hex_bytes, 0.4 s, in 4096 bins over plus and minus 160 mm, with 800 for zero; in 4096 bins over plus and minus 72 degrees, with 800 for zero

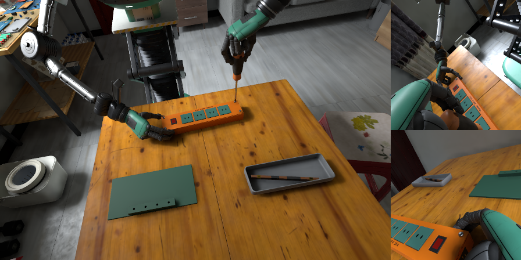R -162 532 477, 76 55 34, 40 1 -92, 68, tips 15 7 125, 24 91 125, 6 90 125, -10 43 56, -22 42 51. L 95 342 558, -3 100 -6, 100 3 5, 24, tips 16 -28 124, 23 -65 125, 6 -67 126, -10 -43 56, -21 -38 54. Base. Camera 1237, -8 77 64, 99 10 0

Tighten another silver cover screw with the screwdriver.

80080080080080080070D8008008008008008008008008008008008008008008007E782D80184A822CEBE89800800800800800800800800800800800800800800800800800800
